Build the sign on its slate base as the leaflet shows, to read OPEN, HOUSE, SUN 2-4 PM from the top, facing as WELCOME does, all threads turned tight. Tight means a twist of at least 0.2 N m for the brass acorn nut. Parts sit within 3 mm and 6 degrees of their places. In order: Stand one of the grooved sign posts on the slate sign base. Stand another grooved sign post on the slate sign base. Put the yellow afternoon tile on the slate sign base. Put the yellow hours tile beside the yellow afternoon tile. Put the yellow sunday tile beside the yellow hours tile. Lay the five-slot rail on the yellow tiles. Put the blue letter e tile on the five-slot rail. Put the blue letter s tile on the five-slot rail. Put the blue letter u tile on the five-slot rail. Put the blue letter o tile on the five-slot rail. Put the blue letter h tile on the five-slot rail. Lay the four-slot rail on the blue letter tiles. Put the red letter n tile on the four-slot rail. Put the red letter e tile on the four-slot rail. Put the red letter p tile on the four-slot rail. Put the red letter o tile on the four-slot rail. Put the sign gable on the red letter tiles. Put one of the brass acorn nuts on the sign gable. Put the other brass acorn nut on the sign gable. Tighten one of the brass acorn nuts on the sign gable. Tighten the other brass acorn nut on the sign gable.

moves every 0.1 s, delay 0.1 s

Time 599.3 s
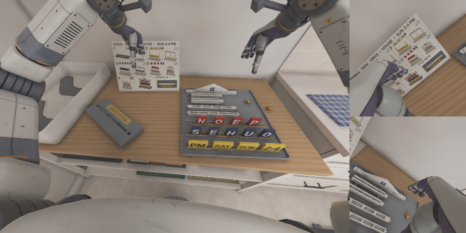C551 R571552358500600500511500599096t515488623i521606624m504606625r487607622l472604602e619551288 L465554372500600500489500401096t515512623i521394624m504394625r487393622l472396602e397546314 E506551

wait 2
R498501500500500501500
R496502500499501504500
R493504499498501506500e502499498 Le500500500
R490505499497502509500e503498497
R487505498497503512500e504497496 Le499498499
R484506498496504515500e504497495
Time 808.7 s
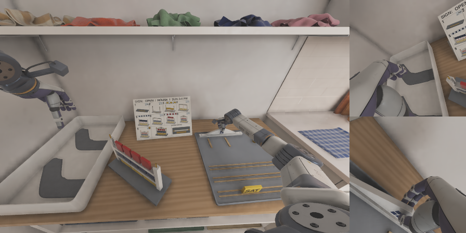C535 R590646415521598502492500600012t516533624i524561625m506560626r490540566l479540559e605591311 L404559338500600500536500407096t515512623i521394624m504394625r487393622l472396602e371551255 E478535

Rt499500500i500496500m500499500
Ri500495500
Rt500504499i500499500m500497499
Rt501510498i499499499m500495498r500500499
Rt501514496i499497498m499493497r500500497l500500497
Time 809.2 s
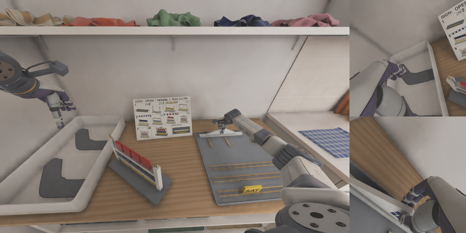C535 R590645415521598502492499600009t515533625i524558626m507557626r490540566l479540559e605591311 L404559338500600500536500407096t515512623i521394624m504394625r487393622l472396602e371551255 E478535

Rt501514496i499495498m499493497l501500497
Rr500500497
Rr500500497l501501498
R500496500r500500497l500500498
R500490500
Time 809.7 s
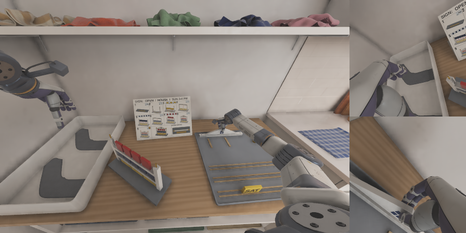C535 R590645415521598502492500600008t515535625i524558625m506557626r490540561l479540555e605591311 L404559338500600500536500407096t515512623i521394624m504394625r487393622l472396602e371551255 E478535

R496485498501498500500r500500497l500500498
R487485493501494500500
R475485485500487500500
R462482478499481500500t501512496r500501498l500501498
R453477473500476500500e515487491
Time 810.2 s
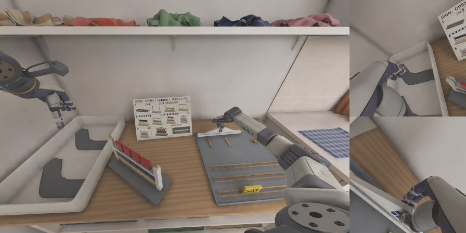C535 R581638410521598506477499597008t515535625i524558625m506557626r490540558l479540553e609588308 L404559338500600500536500407096t515512623i521394624m504394625r487393622l472396602e371551255 E478535

R448475470500474500500e513486493
R446475469500472500500r499501499l500501499
R445475469499472501500
R445474469499471501500
R446474469499472501500r500502499
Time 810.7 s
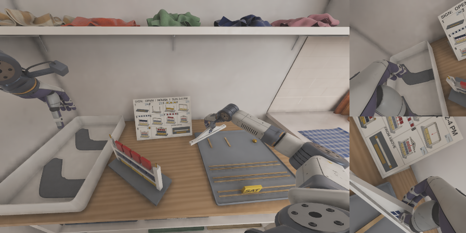C535 R555626396516598514437499577008t515535625i524558625m506557626r490541556l478542551e613583306 L404559338500600500536500407096t515512623i521394624m504394625r487393622l472396602e371551255 E478535

R446473469500471500500
R445473469500471500500
R446473470500471500500
R446473470499471501500
R446473470499470501500
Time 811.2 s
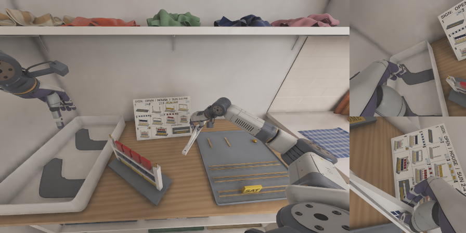C535 R531615383509597520410500544008t515535625i524558625m506557626r490543556l478542551e609584310 L404559338500600500536500407096t515512623i521394624m504394625r487393622l472396602e371551255 E478535

R446471470499469500500
R448471471500469500500
R448470471500469500500
R448470471499468500500
R448469471499467500500
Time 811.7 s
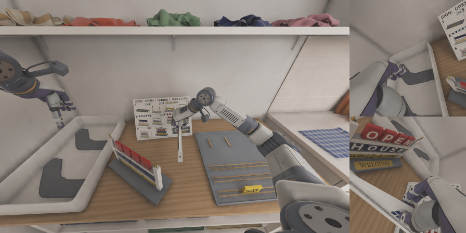C535 R503599367497598521401500487008t515535625i524558625m506557626r490543556l478542551e590585324 L404559338500600500536500407096t515512623i521394624m504394625r487393622l472396602e371551255 E478535

R448470471500466500500
R448472471500466500500e446486524
R446477470500468500500
R445482469499471500500
R443488468499475500500
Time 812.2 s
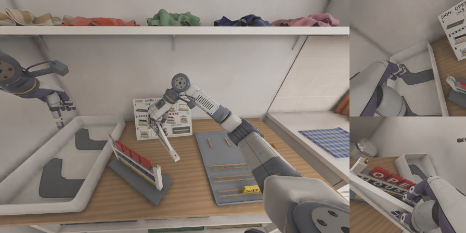C535 R479588355487598517419500441008t515535625i524558625m506557626r490543556l478542551e569581334 L404559338500600500536500407096t515512623i521394624m504394625r487393622l472396602e371551255 E478535

R443492468500478500500
R447495470500481500500
R455497475500485501500
R468500482500489501500
R482504490
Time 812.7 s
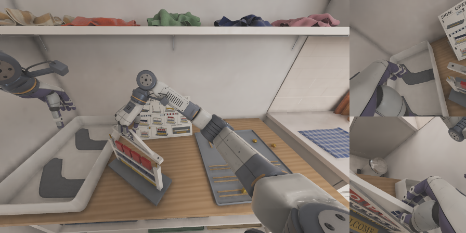C535 R454585341482598512443500418008t515535625i524558625m506557626r490543556l478542551e542577337 L404559338500600500536500407096t515512623i521394624m504394625r487393622l472396602e372551255 E478535

R493505496500498500500t500512496
hold
hold
hold
hold
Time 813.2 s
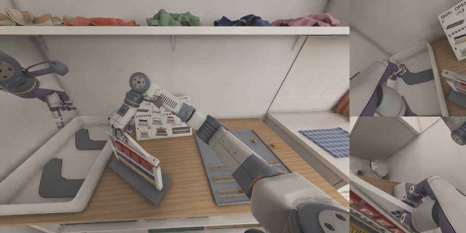C535 R450586339482598511446500416008t515535625i524558625m506557626r490543556l478542551e537577336 L404559338500600500536500407096t515512623i521394624m504394625r487393622l472396602e371551255 E478535

R501503500500498501500
R501507500500496502500
R501508501
R501506501500498500500
R500505500
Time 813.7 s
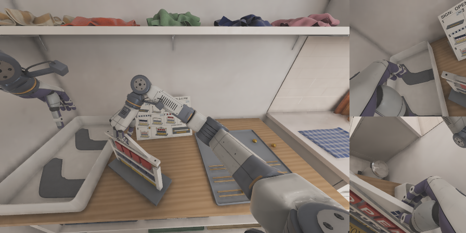C535 R450588339480597510449499414008t515535625i524558625m506557626r490543556l478542551e537579336 L404559338500600500536500407096t515512623i521394624m504394625r487393622l472396602e371551255 E478535

R500506499
hold
hold
R500500500
hold
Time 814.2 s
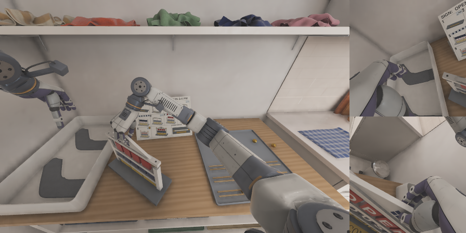C535 R451590339480598510450499414008t515535625i524558625m506557626r490543556l478542551e537580335 L404559338500600500536500407096t515512623i521394624m504394625r487393622l472396602e371551255 E478535

hold
hold
R500506500
R500512500
R500514500
R500510499
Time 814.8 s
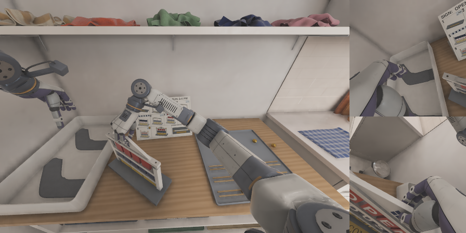C535 R450593339480598510450499414008t515535625i524558625m506557626r490543556l478542551e538581335 L404559338500600500536500407096t515512623i521394624m504394625r487393622l472396602e371551255 E478535

R500506499
hold
hold
hold
R500500501
